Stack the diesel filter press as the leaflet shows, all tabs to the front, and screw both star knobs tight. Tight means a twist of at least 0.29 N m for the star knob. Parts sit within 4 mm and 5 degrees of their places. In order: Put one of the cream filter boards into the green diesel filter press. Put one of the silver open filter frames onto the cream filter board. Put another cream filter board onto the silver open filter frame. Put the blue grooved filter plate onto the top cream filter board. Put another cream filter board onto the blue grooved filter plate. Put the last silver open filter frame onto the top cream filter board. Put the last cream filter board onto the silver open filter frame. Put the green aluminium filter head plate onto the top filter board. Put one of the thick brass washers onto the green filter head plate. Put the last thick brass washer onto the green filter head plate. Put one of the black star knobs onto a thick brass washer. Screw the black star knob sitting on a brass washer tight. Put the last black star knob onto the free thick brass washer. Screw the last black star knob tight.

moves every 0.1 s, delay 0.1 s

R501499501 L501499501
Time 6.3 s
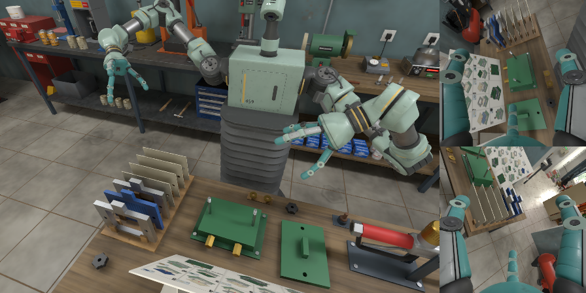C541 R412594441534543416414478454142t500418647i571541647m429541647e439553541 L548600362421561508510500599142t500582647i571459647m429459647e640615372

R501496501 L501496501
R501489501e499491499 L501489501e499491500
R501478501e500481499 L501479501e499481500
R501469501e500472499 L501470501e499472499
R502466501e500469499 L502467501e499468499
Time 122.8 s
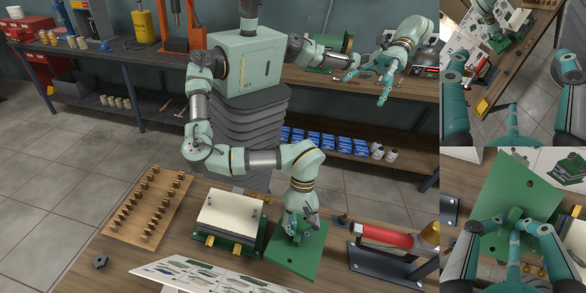C541 R556653333502594466418522553011t500481648i506508645m493508644e486608368 L626586423439561449436500577142t500582647i571459647m429459647e667599503

R469455510500526500500
R468459512500527500500
R467464515499527500500
R467469517499527500500
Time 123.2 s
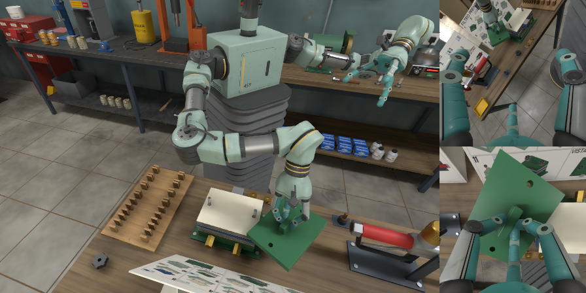C541 R546641336493594467436521574011t500481648i505508645m493508644e481596365 L626586423439561449436500577142t500582647i571459647m429459647e667599503

R467474519499527500500
R467478521500526500500
R467482522500526500500
R467486523500526501500
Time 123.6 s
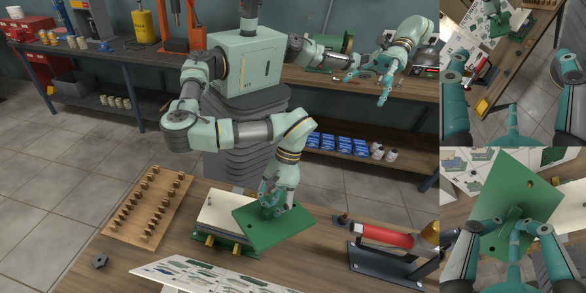C541 R536635342484594470459521589011t500481648i505508645m493508644e476585365 L626586423439561449436500577142t500582647i571459647m429459647e667599503

R467489523500527501500t500530483i478482480m521484482
R468492523500527500500e485483502
R469493523500527500500e483485503
R470494521500526500500e485488503
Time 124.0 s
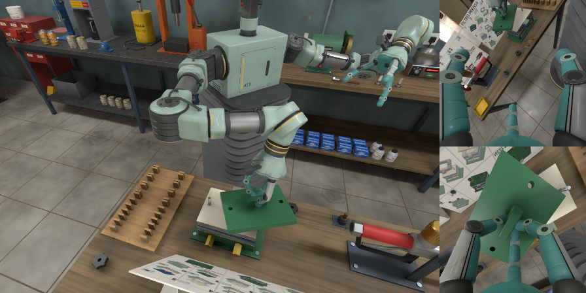C541 R526633349476594476485521597011t500482648i504510645m494510644e470576365 L626586423439561449436500577142t500582647i571459647m429459647e667599503

R470495520500526500500e484485504
R471493518500526500500t500528484e485486504
R474494515499525500500e486487504
R478497512500522500500e486490504
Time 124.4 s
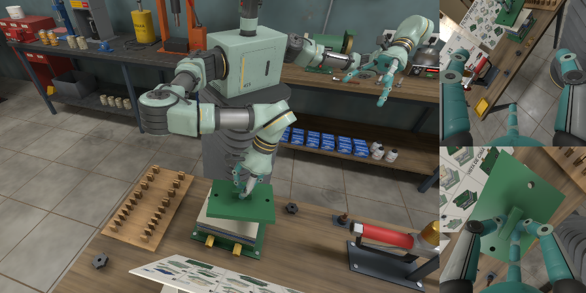C541 R516633354470594484513521597011t500482648i504510645m494510644e464573367 L626586423439561449436500577142t500582647i571459647m429459647e667599503

R484498508500516500500e490493503
R490498505e496498501
R496496502499504500500e500499500
R499495502e501498500
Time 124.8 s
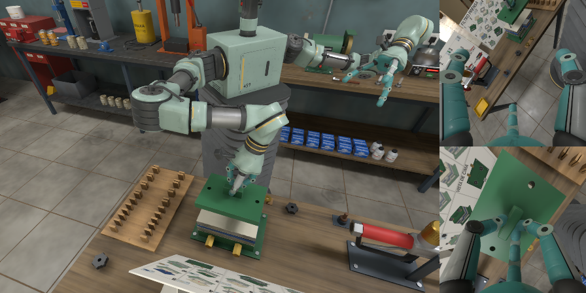C541 R511633357468594489529520593011t500482648i504510645m494510644e460571368 L626586423439561449436500577142t500582647i571459647m429459647e667599503

Re502497500
hold
hold
hold
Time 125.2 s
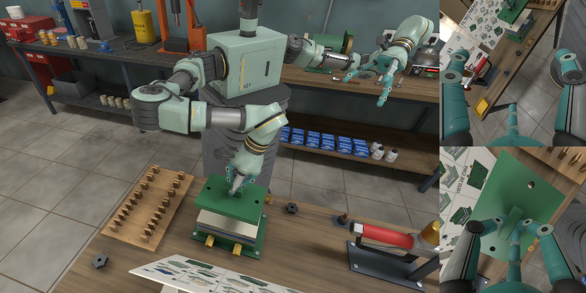C541 R511633357468594489530521593011t500482648i504510645m494510644e460570368 L626586423439561449436500577142t500582647i571459647m429459647e667600503

R500500500503499499500
R500505499507498498500
R499508498510497498500
R499508498510497498500
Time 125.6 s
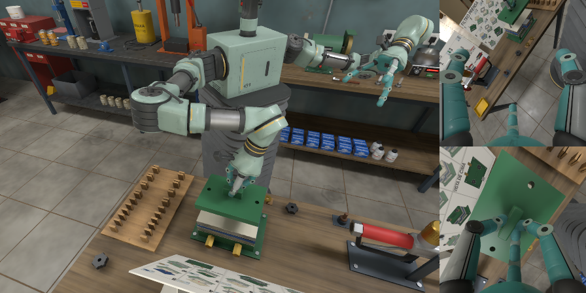C541 R511635357469595493529517594011t500482648i504510645m494510644e459572368 L626586423439561449436500577142t500582647i571459647m429459647e667599503

R499504499
hold
R500497501501500499500
hold
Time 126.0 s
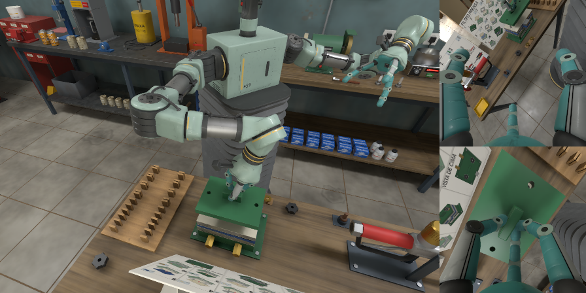C541 R511638356471596499527509596011t500482648i504510645m494510644e459575368 L626586423439561449436500577142t500582647i571459647m429459647e667599503

hold
hold
hold
hold
R501494502
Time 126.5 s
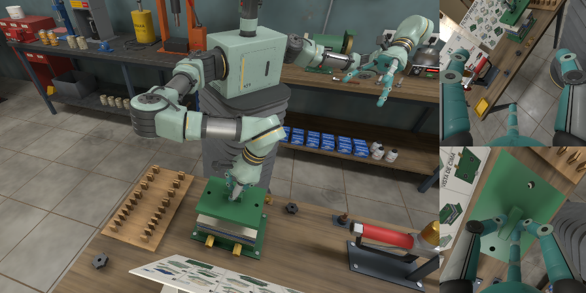C541 R511638356472596500527508596011t500482648i504510645m494510644e458575368 L626586423439561449436500577142t500582647i571459647m429459647e667599503

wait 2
R501500502
R500506502500500500500
R500513502
R500517502
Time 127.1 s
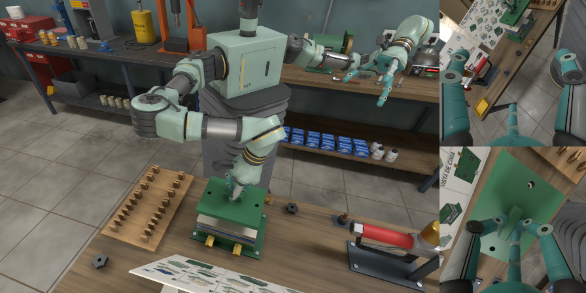C541 R511639356471596500527508596011t500482648i504510645m494510644e459576368 L626586423439561449436500577142t500582647i571459647m429459647e667599503

R500520502500500500500
R500520502
R500517502
R500512501
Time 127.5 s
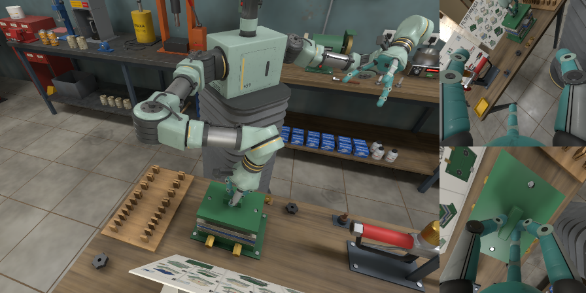C541 R511646356471596500527508596011t500482648i504510645m494510644e459581367 L626586423439561449436500577142t500582647i571459647m429459647e667599503

hold
hold
hold
hold
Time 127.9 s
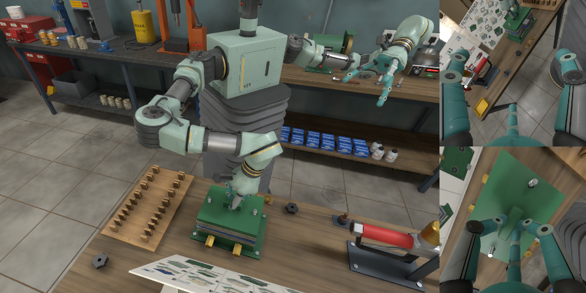C541 R511650356472596500527508596011t500482648i504510645m494510644e459584367 L626586423439561449436500577142t500582647i571459647m429459647e667599503

hold
R499500501t500515493i489490491m511491492
Rt500499500i499500500m501500500
R499499502t500498500i501501500m499501500
Rt500497500i502501500m498501500
R499498501t500497499i503501499m497501499
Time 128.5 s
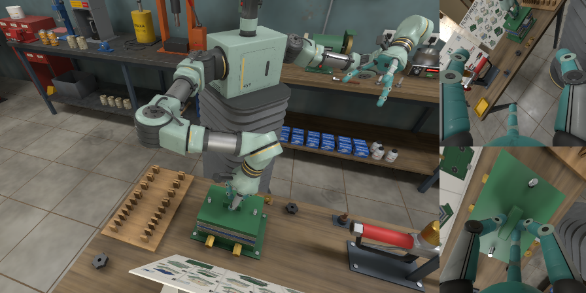C541 R511650356472596500527508596015t500479648i506511645m493511645e459584367 L626586423439561449436500577142t500582647i571459647m429459647e667599503

Rt500494499i510503500m492503500
R499496501t500488499i518506501m483506502
R499494501t500488499i520506502m482506502
R499486501m486504501
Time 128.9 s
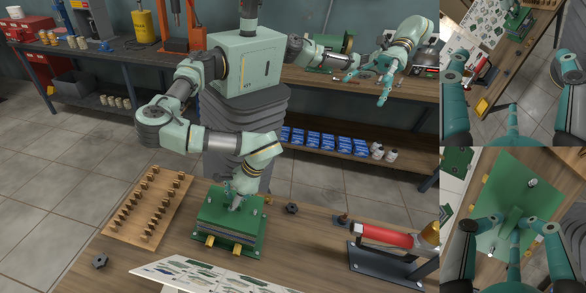C541 R511650356471596500527508596030t500472648i515513645m485514645e459584367 L626586423439561449436500577142t500582647i571459647m429459647e667600503

R500478501500501500500t500497500i508502501m492502501
R503475505499506499500i504501500
R506478509499513498500
R510485514498519497500m499500500
